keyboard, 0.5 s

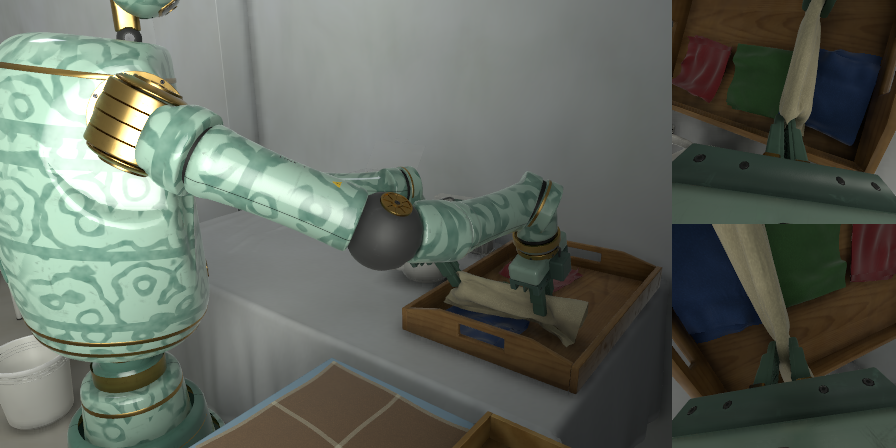R 330 427 822, 23 94 25, 65 -34 68, 15. L 207 424 934, 52 86 -1, -59 35 -73, 3. Base. Camera 495, -1 31 95, 100 5 0

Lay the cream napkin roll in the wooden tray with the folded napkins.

R> a11 f4 s12 x1 L> a11 f4 s12 z2
